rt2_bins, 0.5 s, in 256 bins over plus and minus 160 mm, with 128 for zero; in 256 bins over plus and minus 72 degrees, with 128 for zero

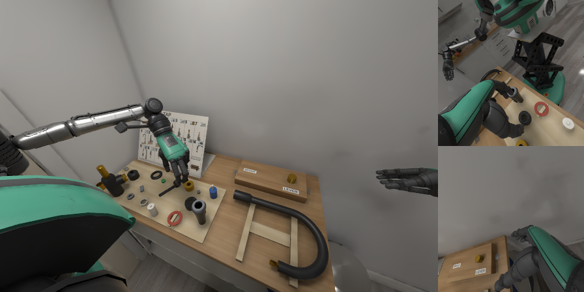R 623 -200 979, -8 85 -52, 91 -14 -38, 96, tips 15 -12 123, 21 106 124, 4 106 125, -13 107 122, -28 104 102. L 316 374 983, -13 1 -99, 20 98 -1, 68, tips 15 -5 124, 24 -89 126, 6 -89 125, -10 -40 66, -22 -39 60. Base. Head 32 31. Camera 119 48 1341, 67 46 -59, 53 -84 -5

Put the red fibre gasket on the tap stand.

0 129 126 124 129 129 127 0 128 128 128 128 128 128 128 128 128 128 128 128 128 128 128 90 123 49 126 119 95 73 128 128 128 128 128 128 128 128 128 128 128 128 128 128 128 128 128 128 128 128
